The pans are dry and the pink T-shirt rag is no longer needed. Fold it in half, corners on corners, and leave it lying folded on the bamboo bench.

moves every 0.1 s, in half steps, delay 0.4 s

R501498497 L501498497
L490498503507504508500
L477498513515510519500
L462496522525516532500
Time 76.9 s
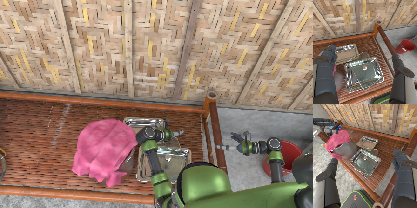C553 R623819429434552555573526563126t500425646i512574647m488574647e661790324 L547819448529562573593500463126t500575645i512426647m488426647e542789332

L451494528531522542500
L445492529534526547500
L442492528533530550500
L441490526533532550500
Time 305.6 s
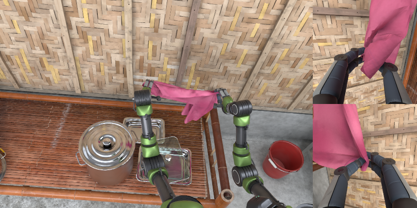C553 R612787488474523594497403524000t500496645i512504646m488505648e640820382 L518788497521525594486596477000t500507645i512495647m488496647e526817389

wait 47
R497484495506498490500 L502518492499496489500
R493470492510496481500 L505540485499492478500
R487458489515496470500 L506562478497490467500
R483454487517496465500 L507570475497488463500
R479452487518496462500 L508574474496486461500
R479454487518496462500 L513574474496486461500
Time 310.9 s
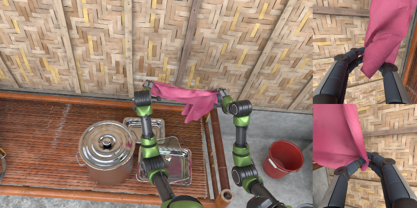C553 R611785487475522594490403520000t500496645i512504646m488505648e639820382 L518792496520525595494597476000t500507645i512495647m488496647e526819388

R476456486518496462500 L517572474496486461500
R474458487519496464500 L519570473496488461500
R471456486518496462500 L522570474498488460500
R468458484516498463500 L526572473500488459500
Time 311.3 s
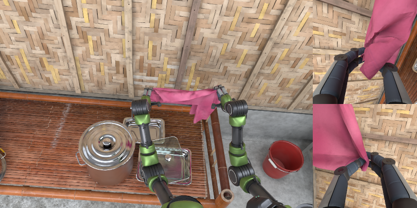C553 R608778486476518595471405511000t500496645i512504646m488505648e633818382 L519803493518522596515596475000t500507645i512495647m488496647e527829380

R465460483516498463500 L532570475500488459500
R463462484516498463500 L536568475500488459500
R462464485516498463500 L541564474500488459500
R462466485516498463500 L544564473501488461500
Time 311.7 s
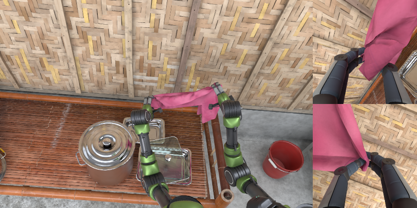C553 R602770483478513597449414500000t500496645i512503646m488505648e627816381 L523818488515519597543587476000t500507645i512495647m488496647e529838371

R459470484514498464500 L547560473501488461500
R459472484513498463500 L549556472501488461500
R457476485512498461500 L549554472501488458500
R455478486514498460500 L552552470501488458500
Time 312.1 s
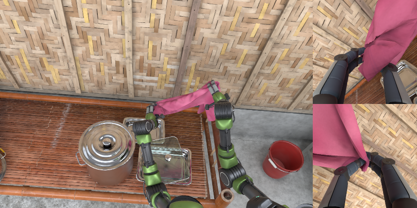C553 R595764481479509597431428491000t500496645i512503646m488505648e620814379 L530829484512516598564574480000t500507645i512495647m488496647e533847361

R455482486514500460500 L555548471502490460500
R457484485514500460500 L555542471502490460500
R458486487511500459500 L558538472502492460500
R459488489512500461500 L555534471503492461500
